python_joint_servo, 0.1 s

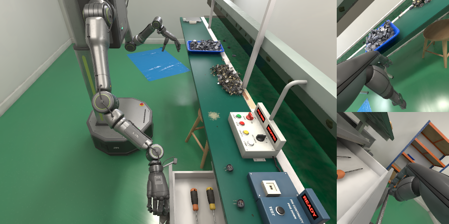R joints 3 45 48 -28 -47 98, 390 -941 560, 0 -48 -88, 18 -86 47, 0, tips 20 52 147, 24 67 148, 2 58 149, -15 57 145, -33 60 130. L joints -1 21 138 16 -98 15, 455 321 744, 0 0 -100, -100 0 0, 114, tips 18 13 147, 25 -124 148, 5 -125 149, -15 -125 145, -33 -123 122. Torso joints 640. Camera 396 -1269 1411, 2 75 -66, 100 -2 1
right.servo_j([0.049, 0.792, 0.834, -0.482, -0.816, 1.713])
right.gripper.move(0.000)
right.move_thumb(0.020, 0.052, 0.147)
right.move_index(0.024, 0.067, 0.148)
right.move_middle(0.002, 0.058, 0.149)
right.move_ring(-0.015, 0.057, 0.145)
right.move_little(-0.033, 0.060, 0.130)
left.servo_j([-0.016, 0.358, 2.413, 0.287, -1.712, 0.263])
left.gripper.move(0.114)
left.move_thumb(0.018, 0.013, 0.147)
left.move_index(0.025, -0.124, 0.148)
left.move_middle(0.005, -0.125, 0.149)
left.move_ring(-0.015, -0.125, 0.145)
left.move_little(-0.033, -0.123, 0.122)
torso.move(0.640)

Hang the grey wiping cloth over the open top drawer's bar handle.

right.servo_j([0.019, 0.780, 0.817, -0.517, -0.787, 1.764])
right.move_thumb(0.023, 0.086, 0.128)
right.move_index(0.024, 0.049, 0.141)
right.move_middle(0.006, 0.047, 0.143)
right.move_ring(-0.015, 0.058, 0.145)
left.servo_j([-0.017, 0.358, 2.414, 0.287, -1.712, 0.263])
